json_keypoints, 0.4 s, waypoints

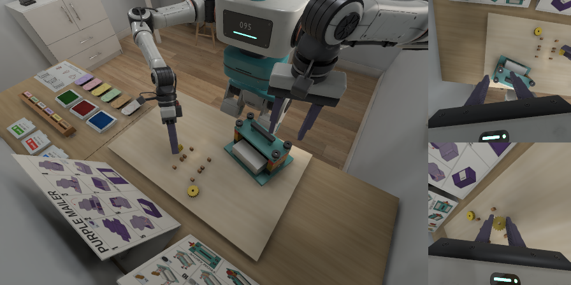R 588 -17 74, 38 32 -87, -55 -68 -49, 35. L 469 321 291, 0 0 -100, 28 -96 0, 60. Base. Camera 818 380 681, -45 -39 -81, -60 80 -5
{"right": {"points": [542.3, -55.3, 177.5, 603.5, 1.9, 87.2, 573.5, -35.2, 60.1]}, "left": {"points": [469.3, 321.3, 410.8, 480.7, 283.1, 290.8, 458.1, 359.5, 290.8]}, "base": [0.0, 0.0, 0.000]}

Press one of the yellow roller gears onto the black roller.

{"right": {"points": [482.9, -56.2, 167.8, 529.8, 11.5, 80.0, 513.8, 5.5, 69.1]}, "left": {"points": [469.4, 321.6, 410.3, 480.8, 283.4, 290.3, 458.1, 359.7, 290.3]}, "base": [-0.1, 0.1, 0.000]}
